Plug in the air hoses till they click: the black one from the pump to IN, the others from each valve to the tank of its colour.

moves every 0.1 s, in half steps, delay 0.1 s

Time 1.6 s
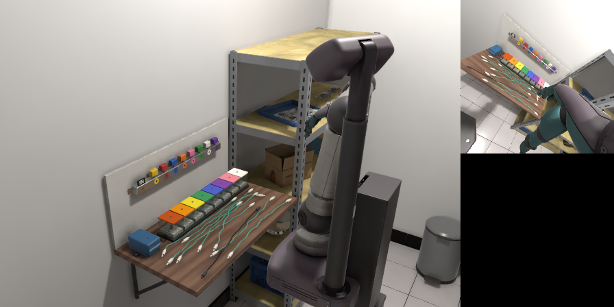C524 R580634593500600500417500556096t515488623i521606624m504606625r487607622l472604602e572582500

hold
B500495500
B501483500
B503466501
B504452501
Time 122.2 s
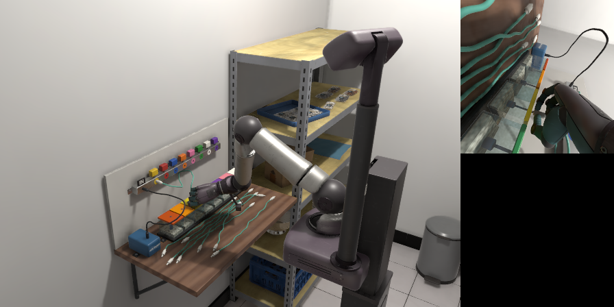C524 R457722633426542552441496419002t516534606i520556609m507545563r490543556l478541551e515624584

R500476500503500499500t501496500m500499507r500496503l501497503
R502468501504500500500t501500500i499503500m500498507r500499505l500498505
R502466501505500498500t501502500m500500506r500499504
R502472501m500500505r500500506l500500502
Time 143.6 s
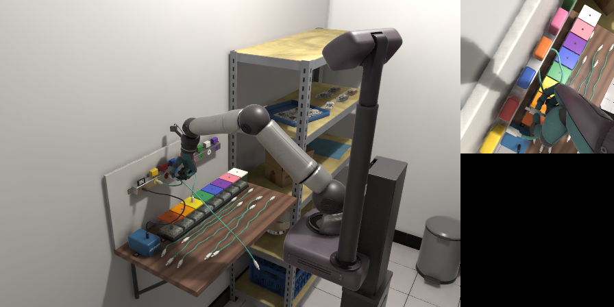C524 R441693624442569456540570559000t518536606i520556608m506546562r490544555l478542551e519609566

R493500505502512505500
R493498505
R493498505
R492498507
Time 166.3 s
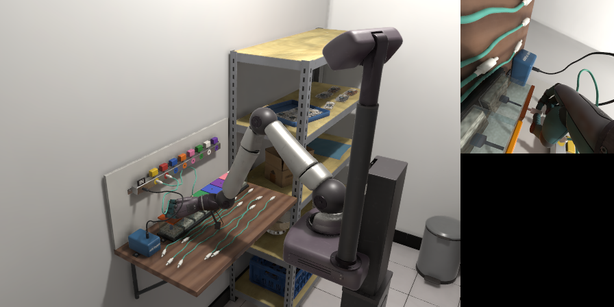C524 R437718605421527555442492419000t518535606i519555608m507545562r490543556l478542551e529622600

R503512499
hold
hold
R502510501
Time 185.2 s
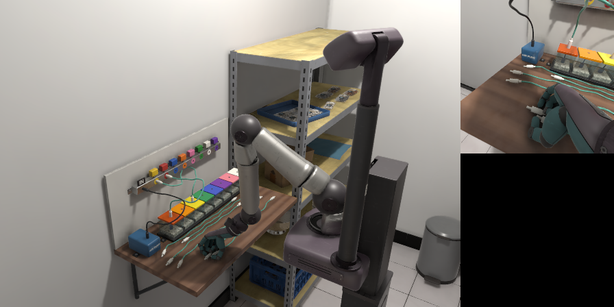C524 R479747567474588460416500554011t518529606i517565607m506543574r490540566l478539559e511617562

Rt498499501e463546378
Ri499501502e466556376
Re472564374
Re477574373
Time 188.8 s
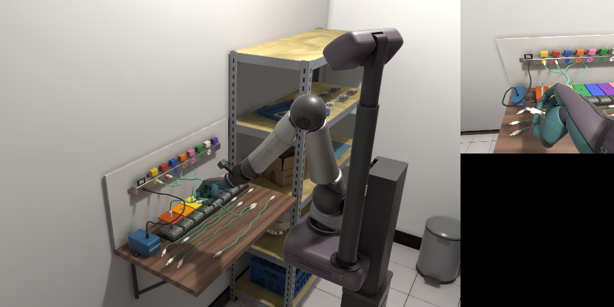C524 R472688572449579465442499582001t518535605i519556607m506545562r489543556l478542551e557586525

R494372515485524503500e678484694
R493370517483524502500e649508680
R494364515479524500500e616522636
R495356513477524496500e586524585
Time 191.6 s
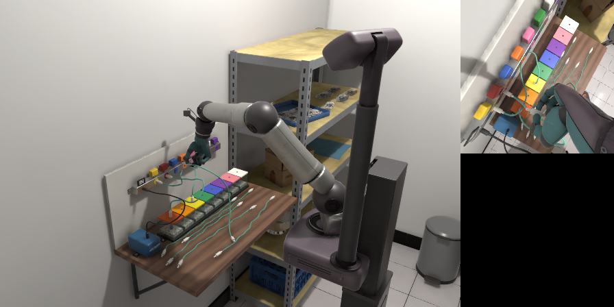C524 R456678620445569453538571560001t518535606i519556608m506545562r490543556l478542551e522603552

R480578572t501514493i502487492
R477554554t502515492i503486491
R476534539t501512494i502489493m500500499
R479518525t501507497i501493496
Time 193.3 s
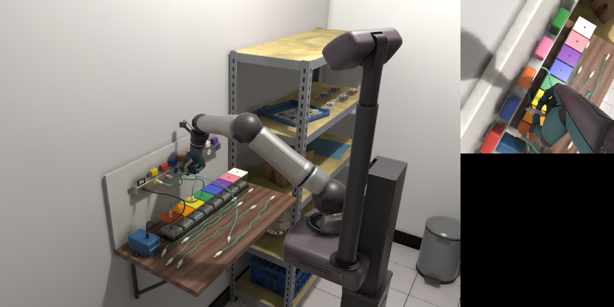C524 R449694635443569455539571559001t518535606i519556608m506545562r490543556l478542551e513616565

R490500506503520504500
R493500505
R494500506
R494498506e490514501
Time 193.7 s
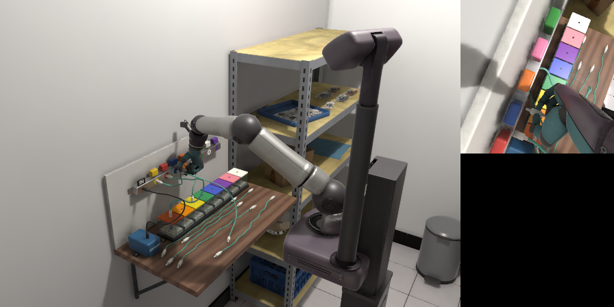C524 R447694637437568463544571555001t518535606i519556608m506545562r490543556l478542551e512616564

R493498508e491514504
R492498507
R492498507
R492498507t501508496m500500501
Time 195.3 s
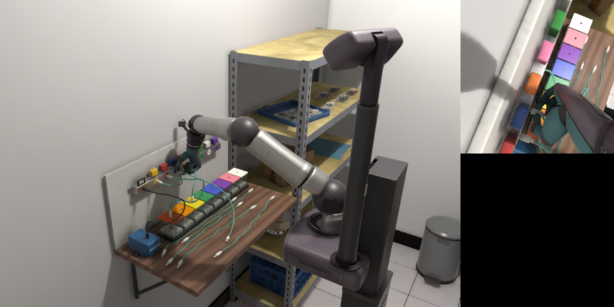C524 R445694638437568464544571555000t517536606i519556608m506545563r490543556l478542551e511619565

hold
R501498503499506497500t504518489i504483488
R501496503497510496500t504519488i504482487
R497496505t504520487
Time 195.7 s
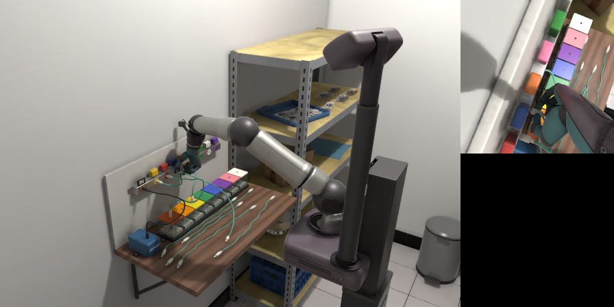C524 R445694638437568464545571555000t517536606i519556608m506545563r490543556l478542551e510619565

R493496508
R490494510
R486494513i504481486
R483492514
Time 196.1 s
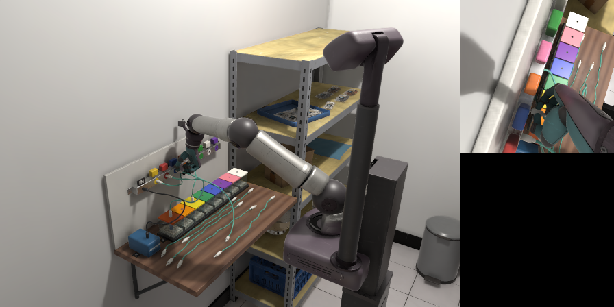C524 R444694639436569466548570552000t516536606i519556608m506545563r490543556l478542551e510620565

R483492514500500500500
R484492512
R490490510t505520487i504479485
hold
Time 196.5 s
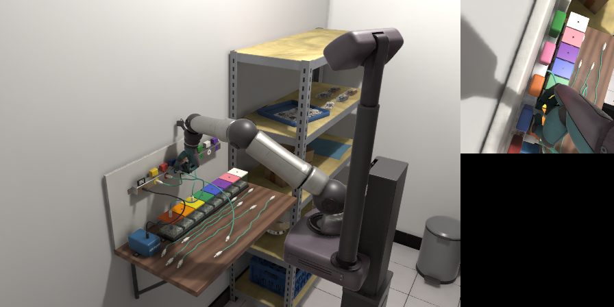C524 R443693639437569465549570552000t514537605i519557608m506545563r490543556l478542551e509621567

hold
hold
hold
R493492508
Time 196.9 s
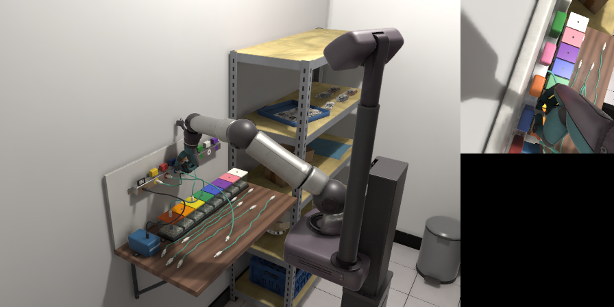C524 R443693640437569465549570551000t513537605i519557609m506545563r490543556l478542551e509621567

R494492506
R501492503
R505492498
R507492499
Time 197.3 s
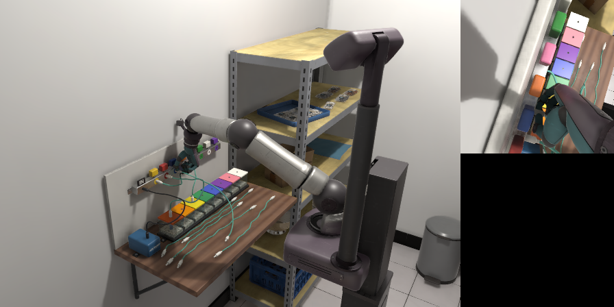C524 R443693640437569466549570551000t513537605i519557609m506545563r490543556l478542551e509621567

hold
R505492498
hold
R504492500
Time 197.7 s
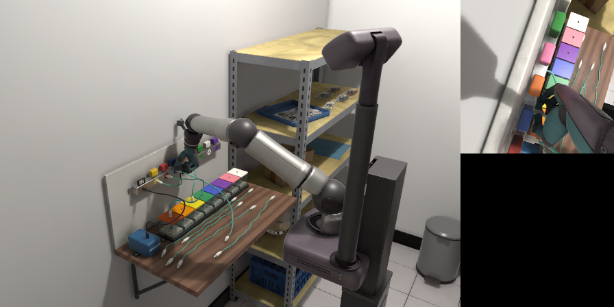C524 R443693639437569466549570552000t514537606i519557609m506545563r490543556l478542551e510620566

Rt506521487i504478484
hold
hold
hold
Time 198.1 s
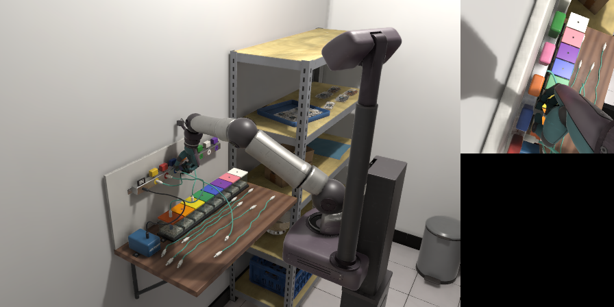C524 R443693639437569465548570552000t515538606i519557609m506545563r490543556l478542551e510620566

hold
hold
hold
hold
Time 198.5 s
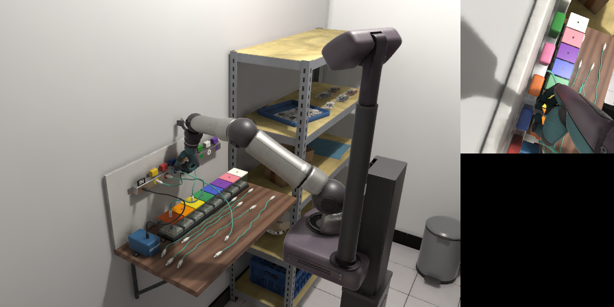C524 R443693639437569465548570552000t515538607i519557610m506545563r490543556l478542551e510620566

Rt504516490i503482488
Rt502506497i501493497
Rt500499500i500501500
Rt500497500i500503500
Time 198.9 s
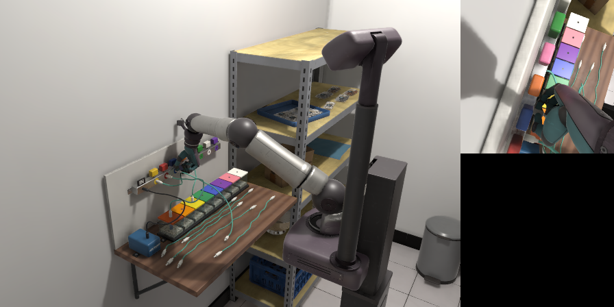C524 R443693639437569465548570552000t515538607i519558610m506545563r490543556l478542551e510620566

Rt500494501i500504499
Rt501493500i499506498m500499505r500498504l501498503
Rt502495500i499504498m500499506r500499503l500499503
Rt502498499i499501498m500500506r500498507l501498506
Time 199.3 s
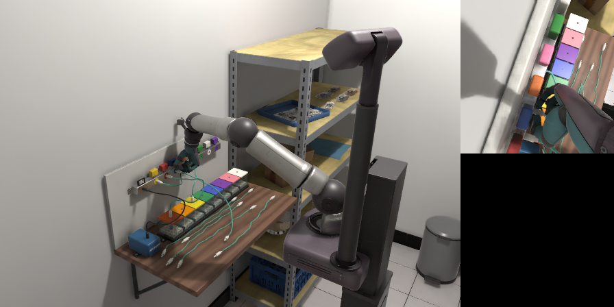C524 R443692639436569466548570552006t515533607i519563609m506545564r490543557l478542551e510620566

Ri500499499m500500506r500500504l500499503
Rt501500500m500499505r500500504l501498503
Ri500499500r500500502l501499503
R512500495503496504500m500500502r500500502
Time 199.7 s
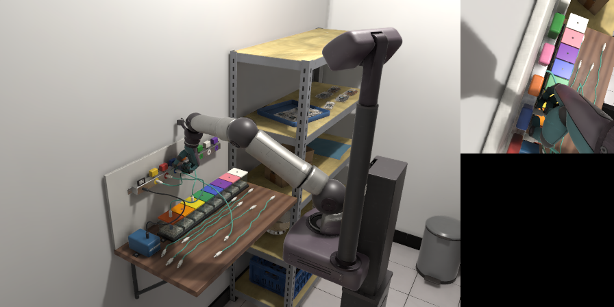C524 R443693639437569466548570552008t517531606i518564608m507544572r490541563l478539556e510620566

R520502488504492505500r500500502
R529504482505488507500
R530506480505488507500r500499501
R524504486l500500501
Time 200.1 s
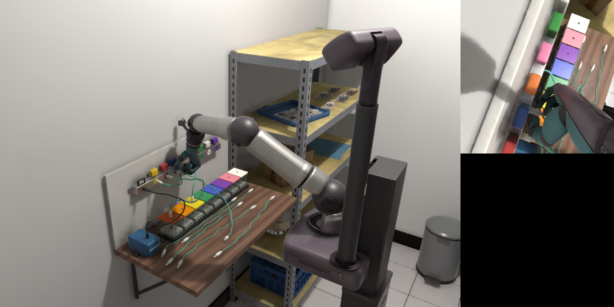C524 R445693638436568465545570555008t517531607i518563608m507544574r490541565l479539559e511618564

hold
hold
R505500498
hold
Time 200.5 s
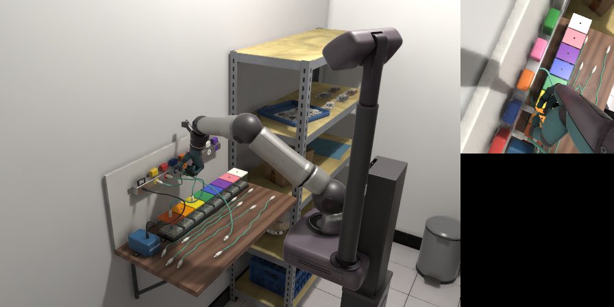C524 R447694636436567463542571557008t517531607i518563608m507544574r490540566l479539560e513615563

hold
R511488504t500498500i500502500
R518478508502500501500
R533466507511500501500t500498500
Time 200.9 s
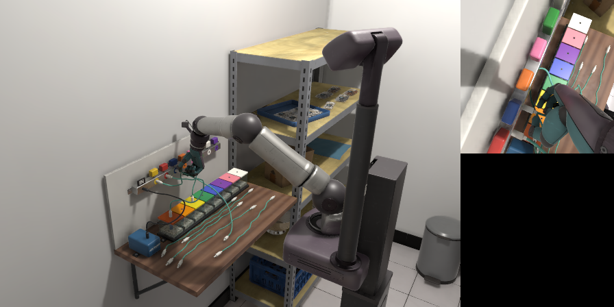C524 R448694636436568463542571557009t517530607i518564608m507544574r490540566l479539560e513615563

R543460501521500503500
R547462490539500504500e525454418
R550472473554500505500
R558480454566498505500
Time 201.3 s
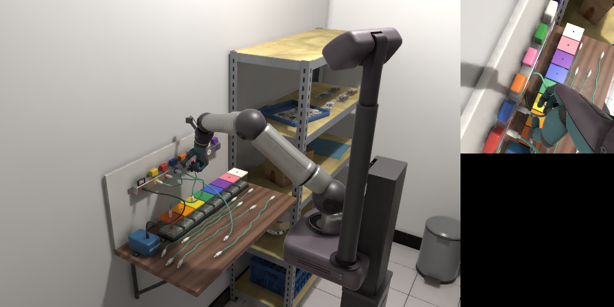C524 R453689637435570469541566563011t517529607i518565608m507544574r490540566l479539560e516609558

R570486436570494505500
R584494419570484502500
R595504409567476499500
R601524405561466493500
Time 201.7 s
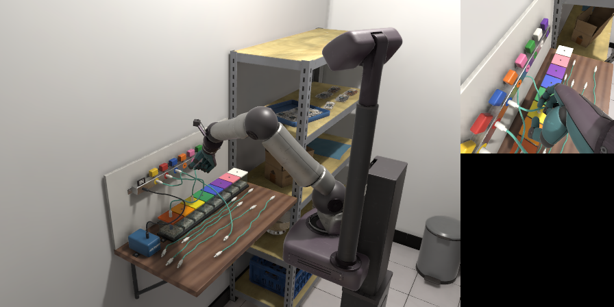C524 R462686630434574493537542583011t517529607i518565608m507544574r490540566l479539560e524601538

R604546409553458486500
R602566417546450480500
R595578425537442475500
R585584435528438474500
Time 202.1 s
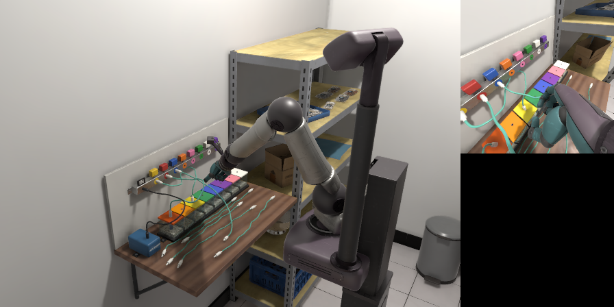C524 R477692617438578503520513597011t517529607i518565608m507544574r490540566l479539560e540591532

R572584442524434474500
R561582449518432476500
R553582454514430476500
R549584458510430478500
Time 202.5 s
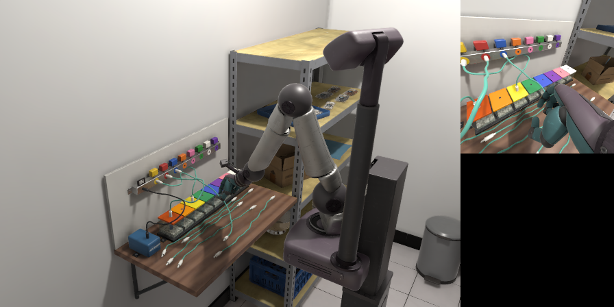C524 R489706608450587496489498599011t517529607i518565608m507544574r490540566l479539560e547586548

R546582464507428479500e468528590
R537578470505428482500
R530572475503426486500
R523570483500426491500
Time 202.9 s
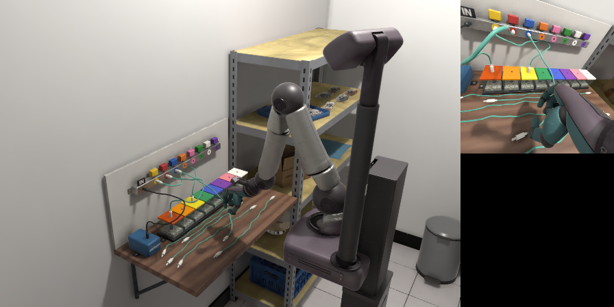C524 R497718602464592486453496588011t517529607i518565608m507544574r490540566l479539560e543590561

R516570488495426497500
R510570494490426501500
R507568499484428505500
R506560501480436507500e484574606
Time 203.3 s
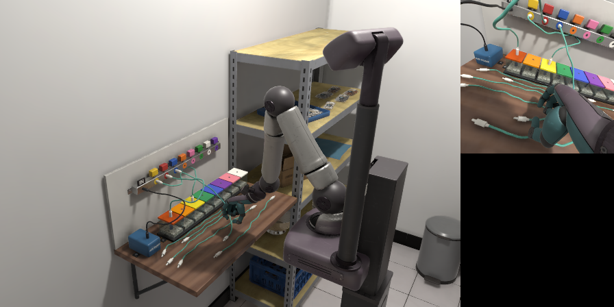C524 R499729599475593473424498565011t517529607i518565608m507544574r490540566l479539560e538597578

R505550503480446507500
R506534501485464506500
hold
hold
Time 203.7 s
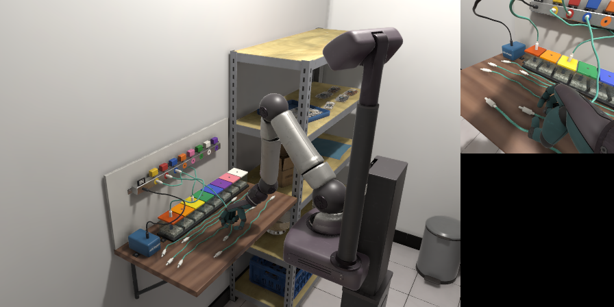C524 R500737599483589458408500539011t517529607i518565608m507544574r490540566l479539560e536608592

hold
R501500498
hold
hold
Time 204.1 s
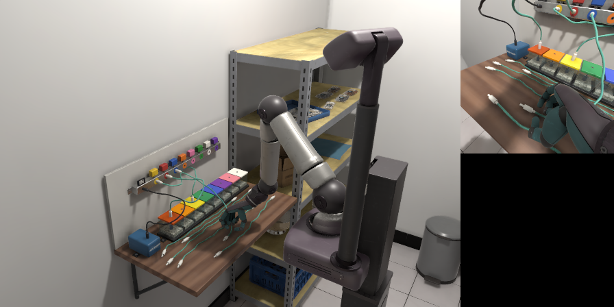C524 R500738599484588456407500536011t517529607i518565608m507544574r490540566l479539560e536609594

hold
R501498498
hold
hold
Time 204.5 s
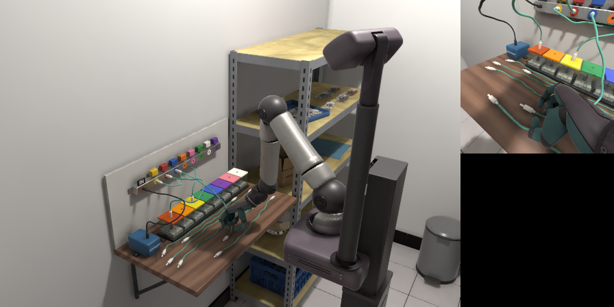C524 R500738599484588456407500536011t517529607i518565608m507544574r490540566l479539560e536609594

R481516485496508503500
R464534475494516503500
R459550470491518504500
R469554478494516503500
R485540487
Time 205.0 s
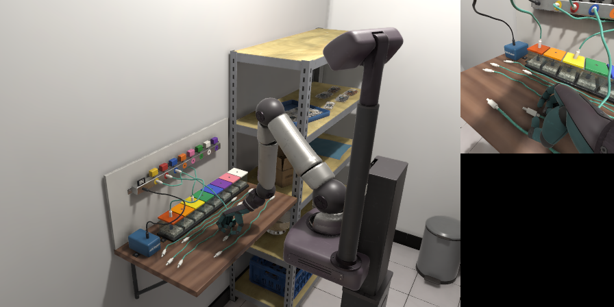C524 R496742596480587455409500541011t517529607i518565608m507544574r490540566l479539560e533613595

hold
hold
hold
hold
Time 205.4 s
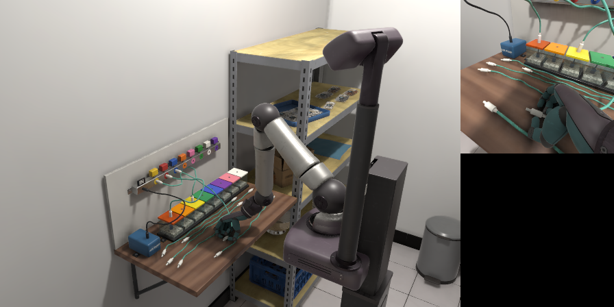C524 R494747595478586454410500545011t517528606i518565608m507544574r490540566l479539560e530617597

hold
Rt500505500i500495500
hold
Ri500495500
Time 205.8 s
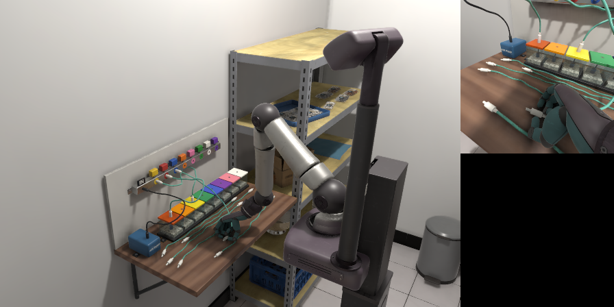C524 R494747595478586454410500545011t517528606i518564608m507544574r490540566l479539560e530617597

Ri501495500
Ri501495500
R500502500t500503500i501495500
Rt499504500i500495500
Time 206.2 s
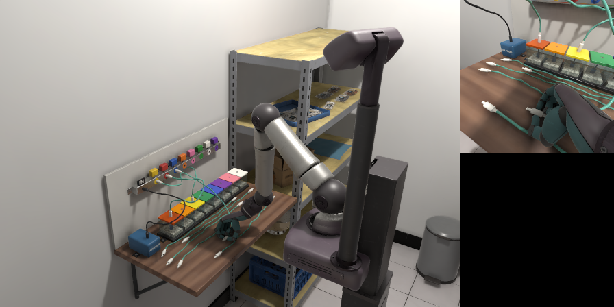C524 R494747595478586454410500545005t518531607i519558608m507544574r490540566l479539560e530617597

Rt499503498i500497498
Rt500510495i502491495m500500498r500500498l500501498
Rt501517491i503486490m500500497r500500497l501500497
Rt501518491i503484490m500500497r500500497l501501497
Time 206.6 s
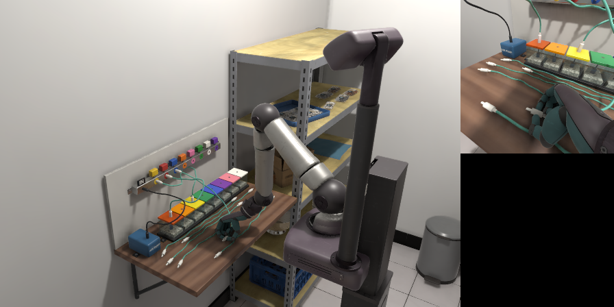C524 R493747595478586455410500545002t518533606i519555608m507544574r490540565l478539559e530617597

Rm500500497r500500497l501501497
Rm500500497r500500497
Rm500500497r500500497l500500498
Ri503484490m500500497r500500497l500500498
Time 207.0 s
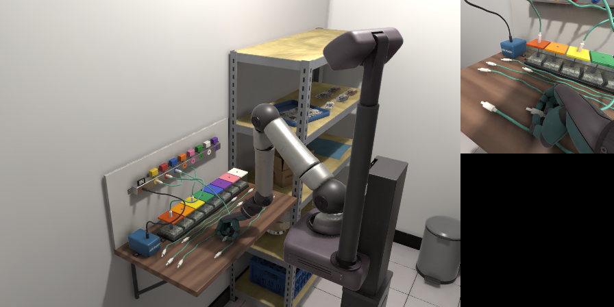C524 R493747595478586455411500545000t518534606i519554607m507544570r490540561l479540555e530617597

hold
Rm500500497r500501497l500501498
R502498501
R500484500m500500497l500501498
R502466501502498501500
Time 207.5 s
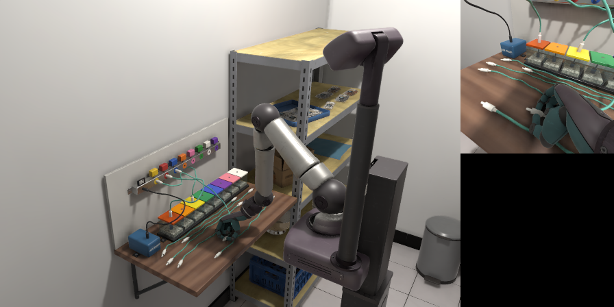C524 R493747595477586455411500545000t518534606i519554608m507544565r490541557l478541552e530617597

R502452508510488503500t502518490m500501498r500501499l500501499
R506446515519478506500t502514493i502487492
R506448522528470511500t501509496i501491495m500501499r500501499l500501499
R507452529533464514500t501508496r500501499
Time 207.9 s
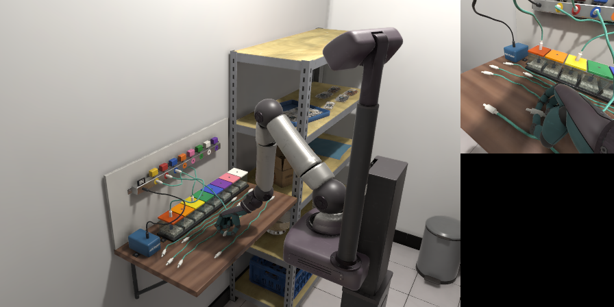C524 R494740596479588458408496539000t517534606i519555608m507545563r490542556l478542551e533612594

R507452536535462515500i502491495
R510450544535462515500
R512448548536464518500
R513448551536464518500
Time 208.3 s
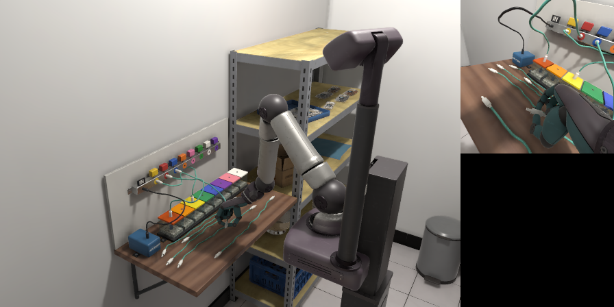C524 R494733602479593470403484519001t517534606i520555608m507545562r490543556l478542550e536607592

R514450553537466521500
R512450552537466521500
R513452555538468522500
R510452556540470522500
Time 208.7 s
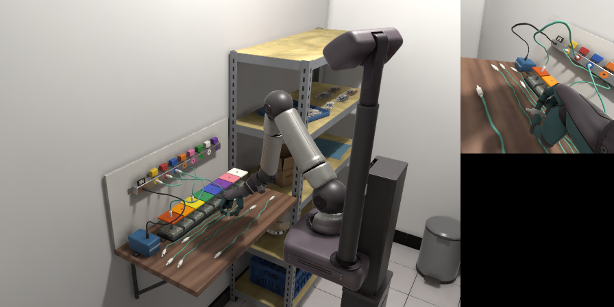C524 R496726611473595484404472497001t517534606i520555608m507545562r490543556l478542550e540604591

R510454556540472522500
R507456557542472523500
R504460558543474522500
R502464558545476523500
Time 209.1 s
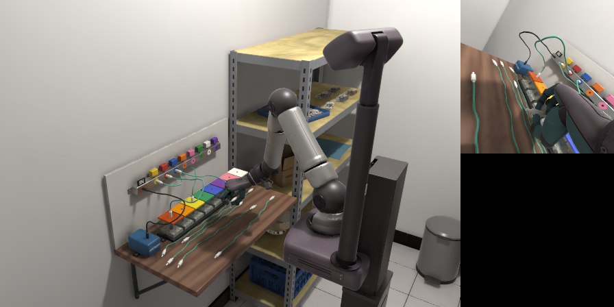C524 R496719620463593499410464476001t517534606i520555608m507545562r490543556l478542550e544602592

R497468558545478523500
R495470559545480523500
R490474559545480523500
R486478558546482524500
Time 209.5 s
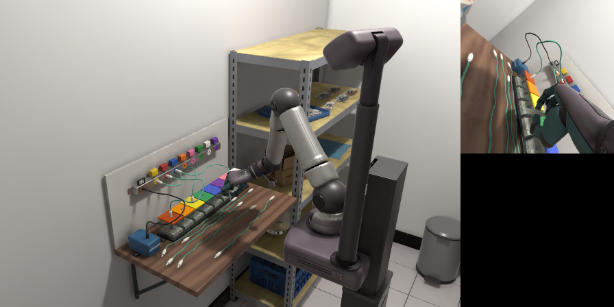C524 R495714630452586515418462457001t517534606i520555608m507545562r490543556l478542550e546603594

R483484559547482522500
R479488557547484522500
R476492555548486520500
R472494553548486520500
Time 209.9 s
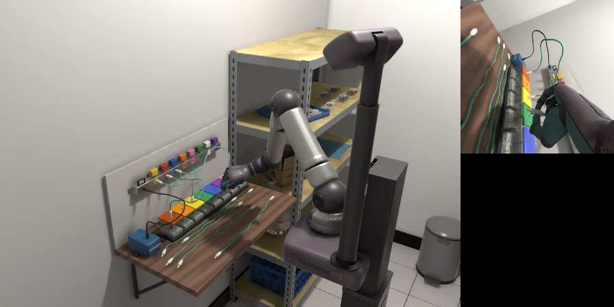C524 R492711639440574530427465441001t517534606i520555608m507545562r490543556l478542550e547605597

R471498552551486519500
R468500553552488518500
R469502551552488518500
R465504554550490517500
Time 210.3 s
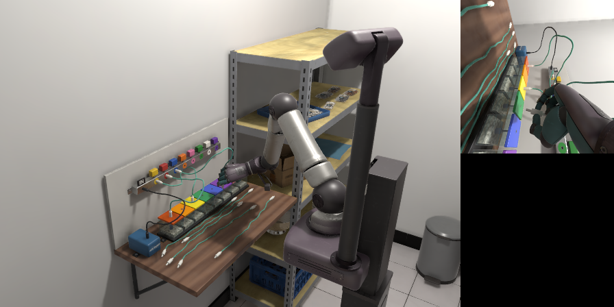C524 R487710648431558543435476428001t517534606i520555608m507545562r490543556l478542550e546609601

R455510560545490514500
R446516568540492511500
R449524558526494507500
R460530542
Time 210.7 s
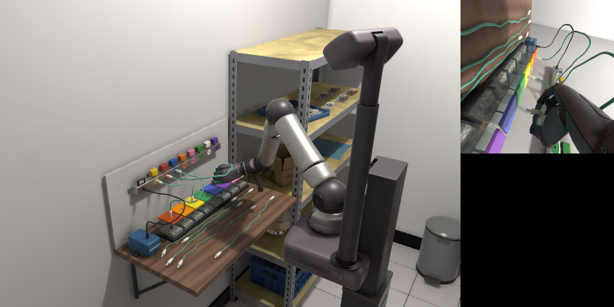C524 R480711658425542551440489420001t517534606i520555608m507545562r490543556l478542550e543616606

R478524520t501510495
Rt501509496
hold
hold
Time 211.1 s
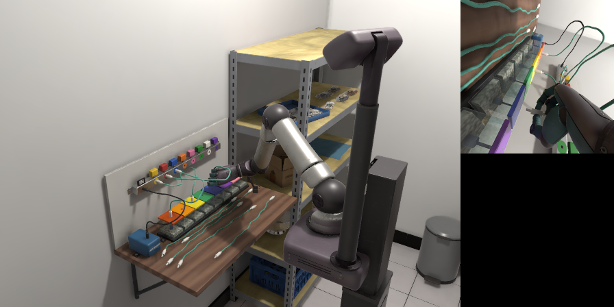C524 R476715662424539551441491419001t517534607i520555608m507545562r490543556l478542550e541622609

hold
R502506501498500499500
R501512503494500499500
R503516504
R501514503
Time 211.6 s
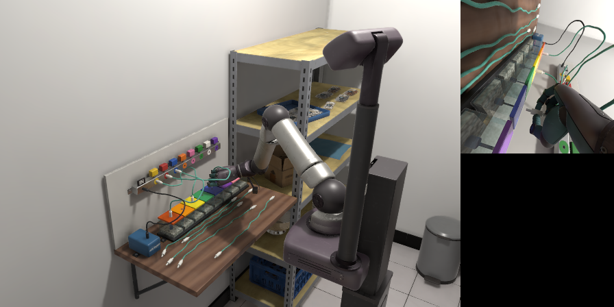C524 R475716662424540551441490420001t517534607i520555608m507545562r490543556l478542550e541623610

R502512501
R501510498
R501510498
R501510498
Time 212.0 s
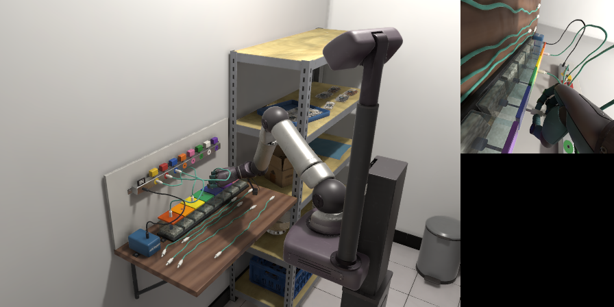C524 R475718662424541550441489420001t517534607i520555608m507545562r490543556l478542550e540625611

R501510498
R503510499
R503510499t502510495
Rt502511494i501489493
